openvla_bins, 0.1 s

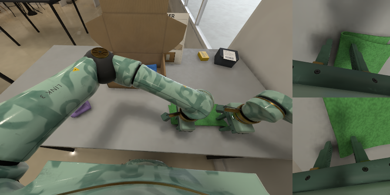R 354 126 462, 1 49 87, 5 -87 49, 41. L 153 121 467, 1 50 87, 5 -87 50, 38. Base. Head 3 56. Camera 476, 0 -56 -83

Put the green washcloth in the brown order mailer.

128 129 130 128 128 128 95 128 129 130 128 128 128 89 128 128 128 128 128
